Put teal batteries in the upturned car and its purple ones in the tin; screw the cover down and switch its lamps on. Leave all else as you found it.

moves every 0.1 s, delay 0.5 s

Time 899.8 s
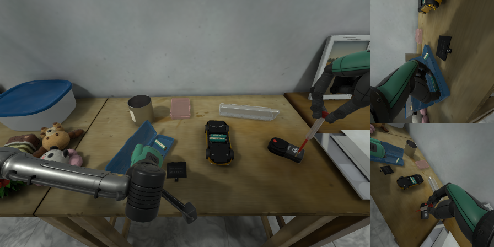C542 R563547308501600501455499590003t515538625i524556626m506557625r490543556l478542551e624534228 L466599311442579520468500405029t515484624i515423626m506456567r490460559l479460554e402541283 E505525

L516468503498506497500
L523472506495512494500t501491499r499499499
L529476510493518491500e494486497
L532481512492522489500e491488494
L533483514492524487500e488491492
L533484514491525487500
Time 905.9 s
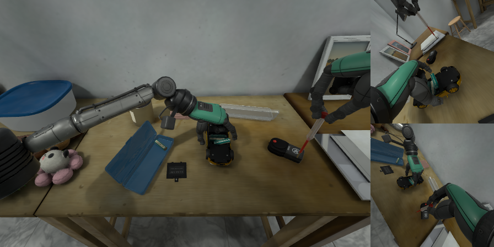C542 R563547308501600501455499590003t515539624i524556626m506556625r490543556l478542551e624534228 L522591332525597499403525507055t515501624i515405625m506456574r490460566l479461559e419553289 E505525

L497499500t500497500i500505500
Lt500501500i500501500
Lt500496500i500505500m500500499r500500499l500500499
Lt501491499i501510499m500500497r500500497l500500497
Lt501489499i501511499l501500497
Lt501487499i501512499m500500497r500500497l501499497
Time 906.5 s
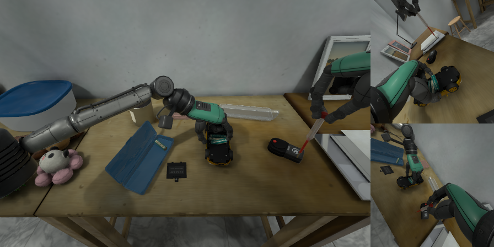C542 R563547308501600501455499590003t515539624i524556626m506556625r490543556l478542551e624534228 L521590332525597499403525507036t515488625i515418625m506456574r490460566l479461559e418553289 E505525

Lt501487499i501512499m500500497r500500497l501499498
Lm500500497l500500498
Lm500500497r500499497l500500498
Lm500500497l500500498
Lm500500497r500499497l500499498
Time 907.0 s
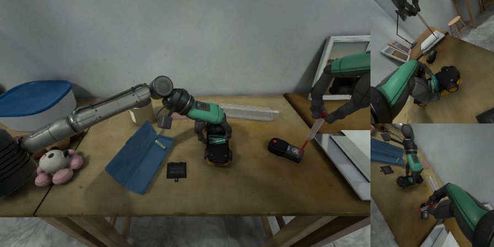C542 R563547308501600501455499590003t515539624i524556626m506556625r490543556l478542551e624534228 L521590332525597499403525507033t515487624i515421625m506456571r490460563l479461556e418553288 E505525

L501501500500500503500m500500497l500499498
L503503500500500510500t500489499i500510499r500499498
L504503500500500512500i501510499m500499498l500499499e512483509
L503502499500500508500r500499499e508488506
Lr500499499
Lr500499499
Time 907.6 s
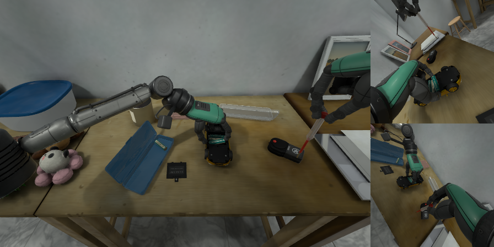C542 R563547308501600501455499590003t515539624i524556626m506556625r490543556l478542551e624534228 L521590332525597499403525507032t515487625i515423625m506456565r490459558l478460553e418553288 E505525

Lt501488498i501511498
L500500500t501491499i501509499
L500499500t500497500i500503500
L499498500t500501500i500499500
L499496500t500501500i500499500
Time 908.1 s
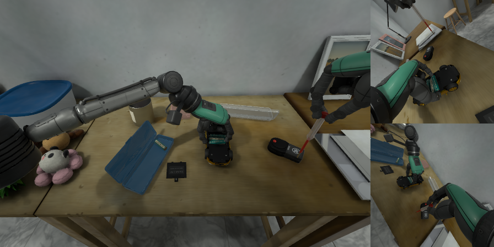C542 R563547308501600501455499590003t515539624i524556626m506556625r490543556l478542551e624534228 L521591332513599499401513507033t515487625i515422626m506455563r490458556l478458551e421548291 E505525

L499496500t500501500i501500500
L498497500t500501500i501500500
L495498500i500499500
L493499500500500499500i499500500
L493500500
L494502500
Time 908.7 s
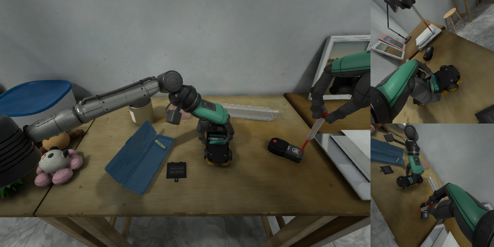C542 R563547308501600501455499590003t515539624i524556626m506556625r490543556l478542551e624534228 L521590332513599499401513507037t515489624i515418625m506455563r490457556l478458551e421548291 E505525

L495502500500500499500
L497503500
L498504500
L499505500i501503500
L499506500
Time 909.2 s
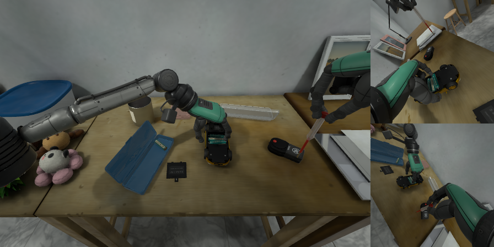C542 R563547308501600501455499590003t515539624i524556626m506556625r490543556l478542551e624534228 L519590332514599499401514507038t515490624i515418625m506455563r490457556l478458551e419548290 E505525

L499508500i501504500
L499509500
L499509500500500502500t500499500i501505500
Rt500510497i498492497 Li501505501
Li501506501
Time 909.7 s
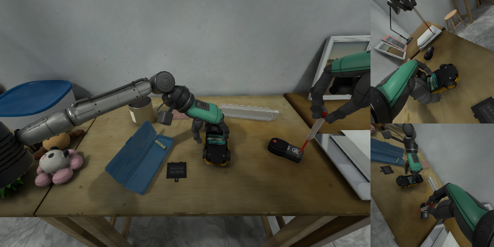C542 R563547308501600502455499590003t515539624i524556626m506556625r490543556l478542551e624534228 L518590332516599499401516507039t515490624i515416625m506455563r490457556l478458551e418549290 E505525

Li500506501
hold
L499508501t500496500i500501500m500501512r500502510l501503509
L499507501i500499500
L499506500t500496500
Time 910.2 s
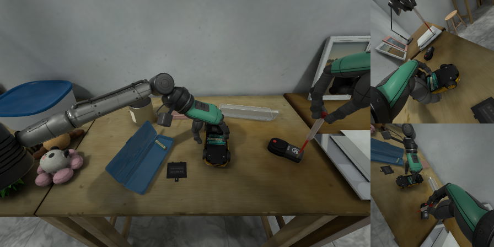C542 R563547308501600502455499590003t515538624i524556626m506556625r490543556l478542551e624534228 L518591332517599499402517507039t515490624i516416625m506455563r490457556l478458551e418550290 E505525

Lt500499500i500503500r500500502
Lt500496500i500509500m500500499r500500499l500499499
Lt500492499i501513500m500500497r500500497l501500497
Lt500491499i501513500l501500497
Lm500500497r500500497l501500497
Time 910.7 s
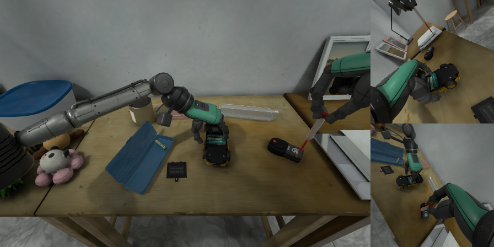C542 R563547308501600502456499590003t514538625i523555625m506556625r490543556l478542551e624534228 L518591333517599499402517507036t515487624i515415625m506457572r490459564l479461558e418550290 E505525

Lm500500497r500500497l501500497
Lm500500497r500500497
Lt501497499m500500497r500500497l500500498
Lt501497499i501508499m500500497r500499497l500500498
Lt501498500i501507500m500500497l500499498
